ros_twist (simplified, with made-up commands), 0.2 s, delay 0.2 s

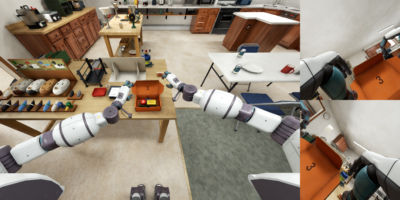R 768 -132 999, 68 23 -70, 57 43 70, 50, tips 21 23 154, 30 93 154, 6 94 154. L 658 142 1001, 78 -20 -59, -58 12 -81, 52, tips 22 -24 153, 29 -97 153, 6 -95 153. Base. Head 0 50. Camera 118 1 1534, 64 0 -77, 0 -100 0

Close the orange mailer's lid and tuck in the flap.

right_twist: {linear: {x: 0.001, y: -0.002, z: -0.001}, angular: {x: 0.00, y: 0.00, z: 0.00}}
right_gripper: {position: 0.050}
right_thumb: {thumb_x: 0.000, thumb_y: 0.000, thumb_z: 0.000}
right_index: {index_x: 0.000, index_y: 0.000, index_z: 0.000}
right_middle: {middle_x: 0.000, middle_y: 0.000, middle_z: 0.000}
left_twist: {linear: {x: 0.204, y: 0.024, z: 0.019}, angular: {x: 0.47, y: -0.07, z: -0.20}}
left_gripper: {position: 0.051}
left_thumb: {thumb_x: 0.000, thumb_y: 0.000, thumb_z: 0.000}
left_index: {index_x: 0.000, index_y: 0.000, index_z: 0.000}
left_middle: {middle_x: 0.000, middle_y: 0.000, middle_z: 0.000}
cmd_vel: {linear: {x: 0.000, y: 0.000}, angular: {z: 0.00}}
head: {pan: 0.00, tilt: 0.00}
